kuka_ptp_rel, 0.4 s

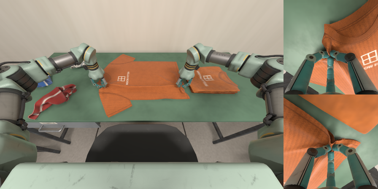R joints 91 42 -101 84 -117 95 13, 563 -277 844, 1 0 -100, -100 -1 -1, 3, tips 0 -6 146, 8 7 146, -10 7 143. L joints 85 43 -90 84 -126 103 10, 562 279 845, 1 0 -100, 100 1 1, 3, tips 0 6 145, 4 -10 145, -10 -7 141. Torso joints 305. Base. Head 0 52. Camera 102 0 1333, 61 0 -79, 0 -100 0

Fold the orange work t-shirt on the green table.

R: PTP_REL {A1 4.55, A2 1.73, A3 0.43, A4 3.96, A5 -0.13, A6 3.04, A7 0.68}
R: GRIP(36.5)
L: PTP_REL {A1 4.45, A2 1.79, A3 0.31, A4 4.15, A5 0.10, A6 3.14, A7 0.70}
L: GRIP(32.8)
